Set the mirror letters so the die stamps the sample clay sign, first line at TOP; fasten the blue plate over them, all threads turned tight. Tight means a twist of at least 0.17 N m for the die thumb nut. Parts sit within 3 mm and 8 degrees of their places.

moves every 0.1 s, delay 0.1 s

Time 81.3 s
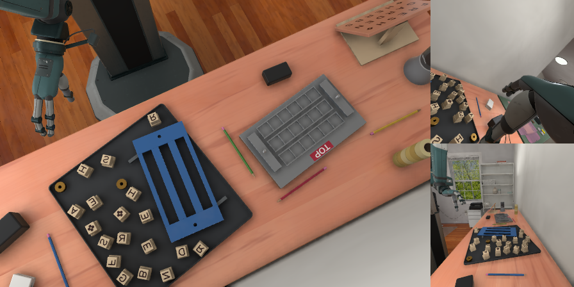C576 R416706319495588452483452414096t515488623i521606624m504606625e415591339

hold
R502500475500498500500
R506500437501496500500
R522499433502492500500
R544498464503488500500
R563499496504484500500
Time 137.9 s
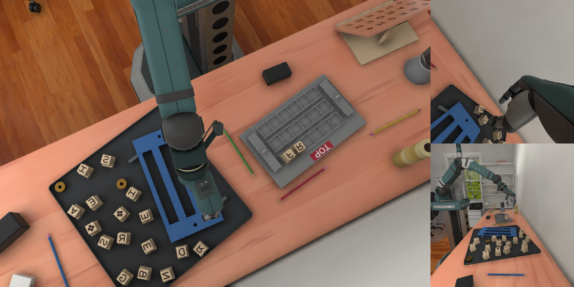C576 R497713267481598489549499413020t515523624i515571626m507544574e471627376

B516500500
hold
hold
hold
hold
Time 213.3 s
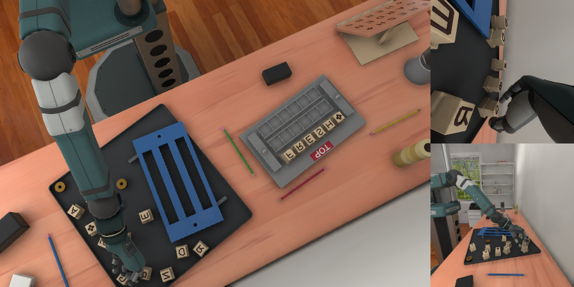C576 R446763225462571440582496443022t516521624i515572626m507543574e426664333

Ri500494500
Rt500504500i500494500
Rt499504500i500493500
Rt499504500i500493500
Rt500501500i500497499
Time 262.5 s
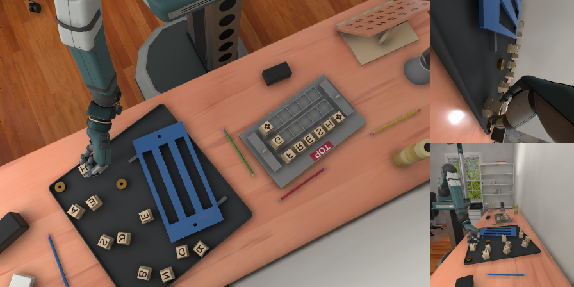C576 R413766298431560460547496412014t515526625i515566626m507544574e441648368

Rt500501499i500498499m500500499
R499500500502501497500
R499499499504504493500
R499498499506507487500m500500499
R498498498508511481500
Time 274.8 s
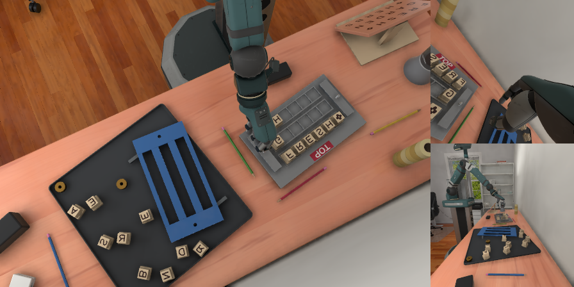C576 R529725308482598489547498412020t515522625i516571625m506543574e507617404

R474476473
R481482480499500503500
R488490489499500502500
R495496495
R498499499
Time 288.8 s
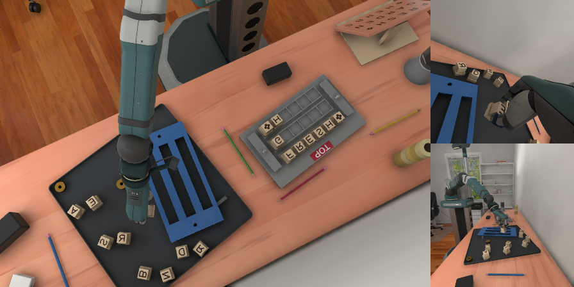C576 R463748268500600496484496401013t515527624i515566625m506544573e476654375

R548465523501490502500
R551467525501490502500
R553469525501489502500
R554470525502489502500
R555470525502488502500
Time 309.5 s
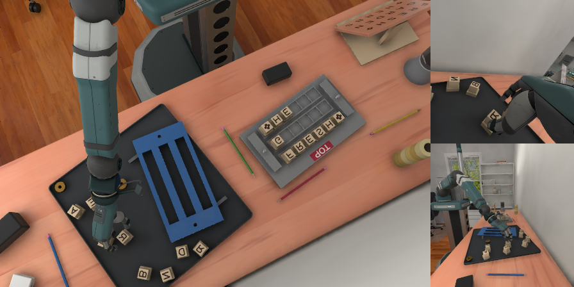C576 R443757250524592470452484413030t515516625i515578625m506544574e450658359

R497506501501515483500
R498511501501509491500
R499508500500503496500
R500504500500501499500
hold
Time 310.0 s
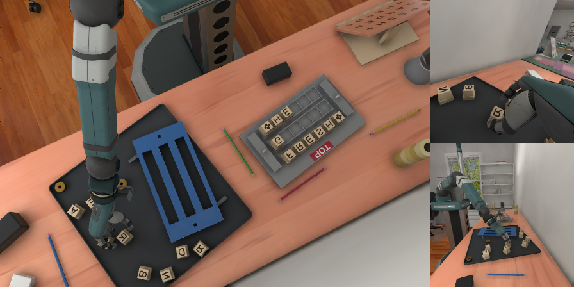C576 R443760250537586465435497424030t515516625i515578625m506544574e449660359

hold
R499504500499500500500t500507500i500495500
R499509500
R499512500499501499500
R499512499499501499500t500505500i500495500
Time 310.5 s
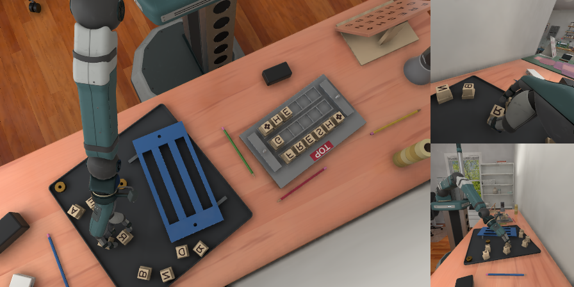C576 R443763250537586464435497424023t515521625i516574625m506544574e449661358

R499507499t500504500
R500503500499500500500t500504500i500495500
R500500501t500505500i500495500
Rt500505500i500495500
Rt500505500i500495500
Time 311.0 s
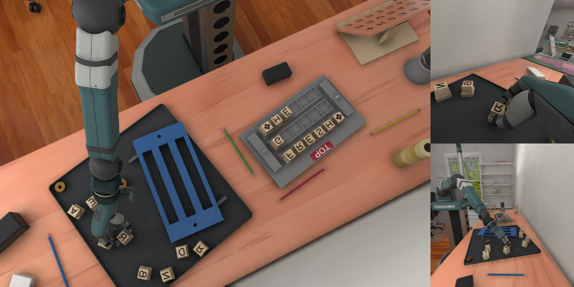C576 R442765250537585463434496425013t516527625i516567625m506544574e449664358

Rt500501499i500499499
R500501500497503497500m500500499
R499503501495505494500
R499503502494506493500i500499500m500500498
R499502502494506494500
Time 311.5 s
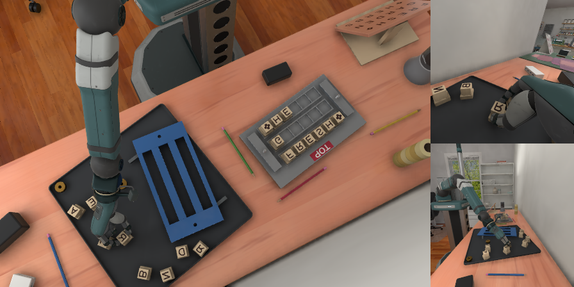C576 R442766250539582458430496428013t516528624i516567625m506544574e448664358

R500501501495504496500
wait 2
Ri500499500
hold
Rt500499500i500501500
Rt500496500i500503500
Rt500494500i500506500
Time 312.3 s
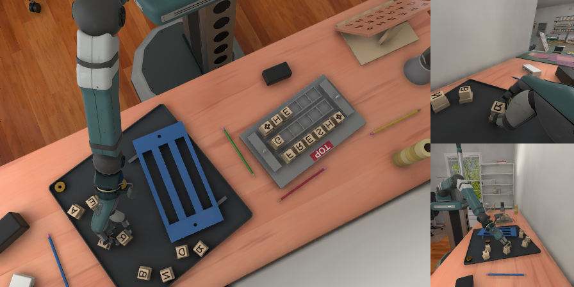C576 R442766250541577452427496432013t516527624i516568625m507544572e448665358

Rt500490500i500509500m500500501
hold
Rt500494500m500500502
Ri500502500
hold
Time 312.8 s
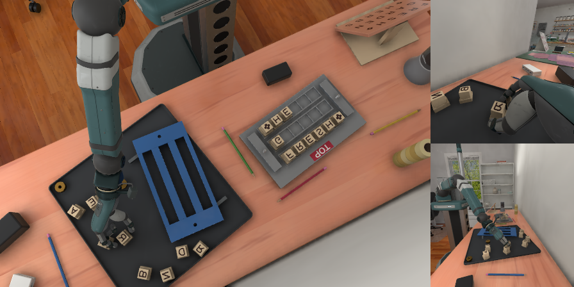C576 R442766250541577452427496432029t515517624i516577625m506544574e448665358

R500499501
R500492501
R500486500502499501500
R501484498507493507500
R501487497512486514500
R502491495516478521500
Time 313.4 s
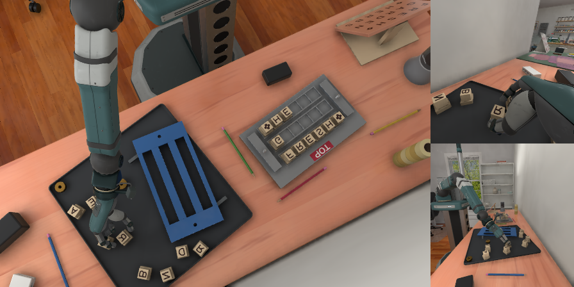C576 R442762250540581456429496429029t515516624i516577625m506544574e448661358

R503494495517472526500
R504497496515467528500
R504499498512465528500
R505499499507464529500
R505499500503463529500
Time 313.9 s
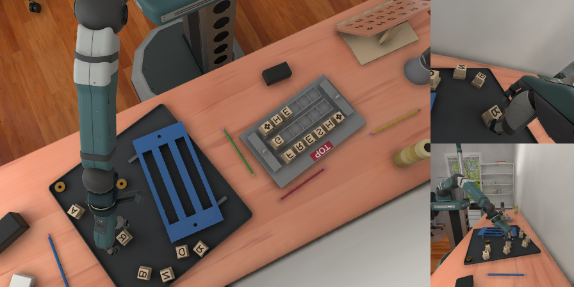C576 R443760250510599492474495404029t515516624i516577625m506544574e450664358

R506500501499463530500
R505501502495464531500
R504502504490467531500
R504503505486470531500
R504504505484474530500
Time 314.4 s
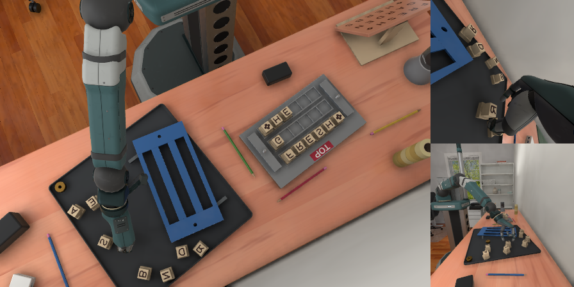C576 R443760250464591480538495408029t515516624i516577625m506544574e453662358

R503504505483480527500
R501503504486487520500
R500502502490492513500
R500501501495496507500
hold
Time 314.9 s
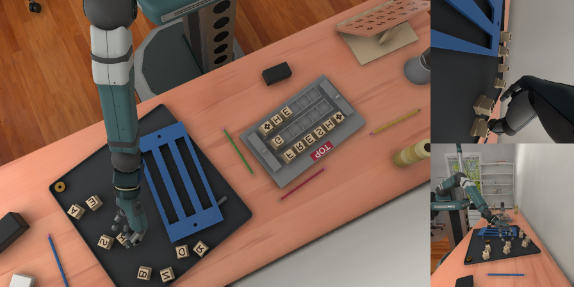C576 R444760250444562446567496426029t515516624i516577625m506544574e455660358

hold
R500505500t500505500i500495500
R500510500
R500513500t500505500
R500511500499500500500t500504500i500495500
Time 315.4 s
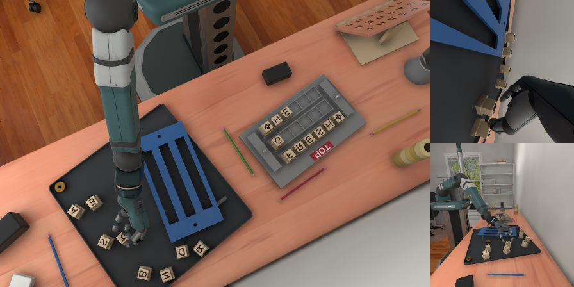C576 R444762250443560444568497427024t516520624i516574625m506544574e455662357

R500507501
Rt499503500i499495500
Rt499503500i499495500
Rt500503500i500495500
Rt500503500i500495500
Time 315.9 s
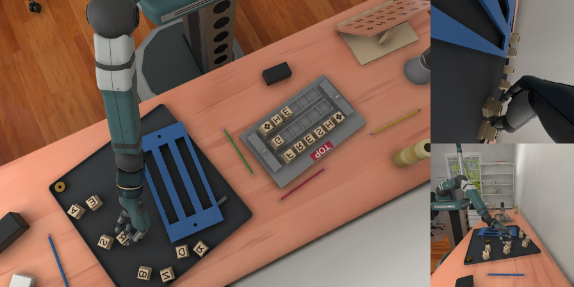C576 R444765250443560444568496427017t515524624i515568625m507544574e455665357

R500500500501500499500t500504500i500494500
R500499499503502496500t500499500i500498500
R499499499506504493500t500499500m500500499
R499499498510508487500
R498498497514513481500t500501500m500500498
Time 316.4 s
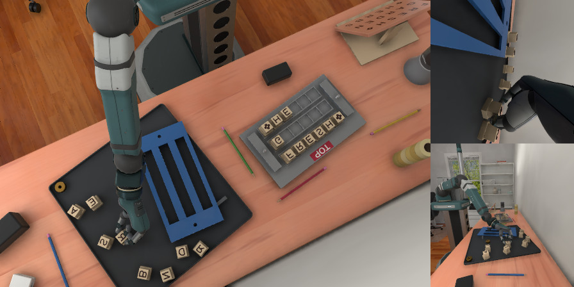C576 R444765250444565448566496425014t515525624i515564626m507544574e455664357

R498497496515518477500
R497497496515521475500t500503500i500498500
R497497497513524474500
R497498497510527474500i500498499
R497498498506529474500t501502500
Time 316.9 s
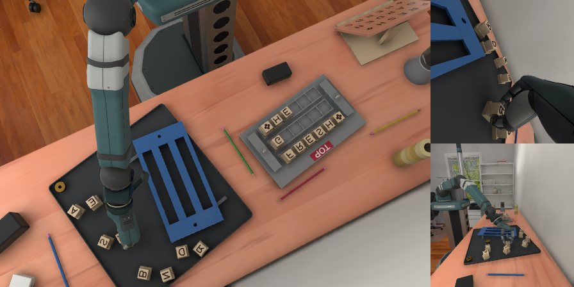C576 R443765250465592482537496407014t514525625i515564626m507544572e453666357

R496499498503530475500
R495499499501530476500
R495500500498530477500
R496501502495530477500
R496501503493530477500
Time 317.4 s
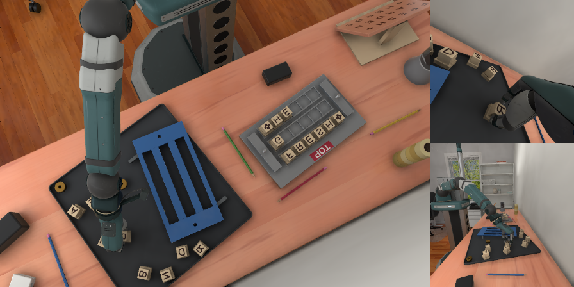C576 R443765250503600495484496401014t515525625i515563625m507544572e451669357

R496501503490529477500
R496502503487527477500
R497502504485524479500
R498502504485520481500
R499502503488514486500
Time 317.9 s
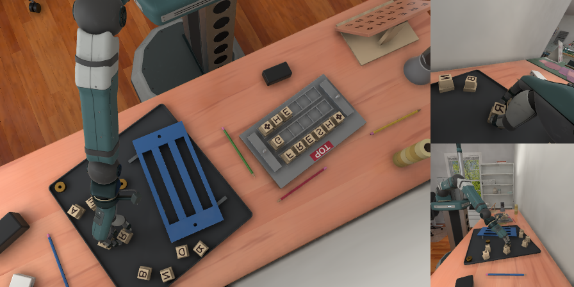C576 R443766250534588468438496422014t515525625i515563625m507544572e449665358

R499502503492509491500
R500501502496504495500
hold
R500500500
hold
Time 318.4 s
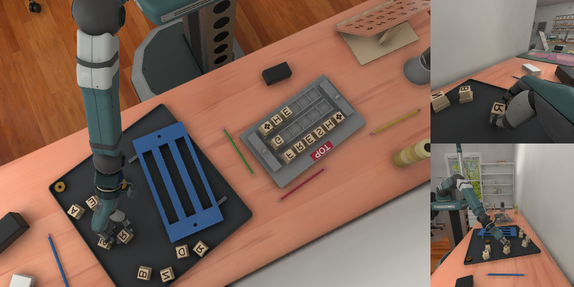C576 R443766250541577452427497432014t515525625i515563625m507544572e448665358

Ri500499500
Rt500501500
Rt500499500i500501500
Rt500497500i500503500
Rt500495500i500506500
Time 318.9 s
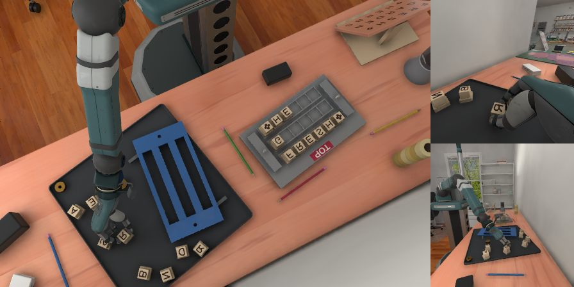C576 R442766250541577452427497432015t515524625i515564625m507544572e448665358

Rt500490500i500513500m500500501
Rt500493500
hold
Rm500500501
hold
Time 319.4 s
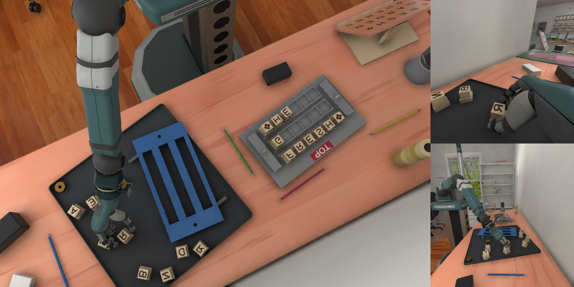C576 R442766250541577452427497432030t515516625i515577625m507544573e448665358

Rt500500499
hold
R500499500
R500492500
R500486500501499502500
R501484499506493507500
R502487497512487514500
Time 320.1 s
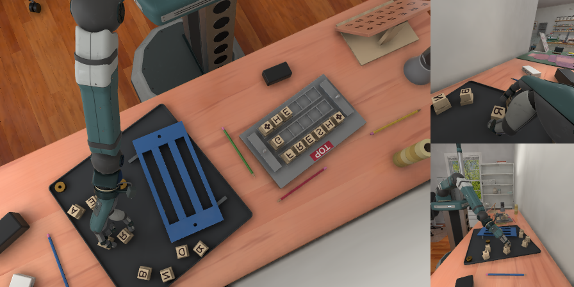C576 R442762250541579453428496431030t515516624i515577625m507544574e448662358

R503491495516479521500
R503494495517472526500
R503497496515467528500
R504498497512465529500
R505499499507464529500
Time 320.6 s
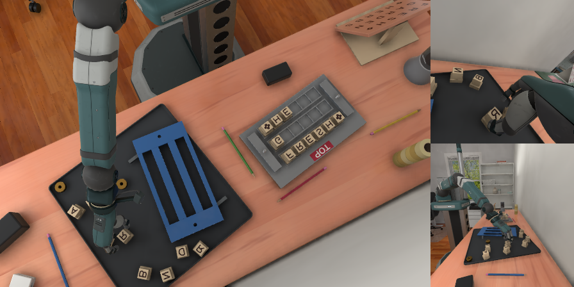C576 R443760250515598490467495406030t515515624i515577625m507544574e450663358

R505499500503463529500
R505501501499463530500
R505501502495464531500
R505503504490467531500
R505503505486470532500
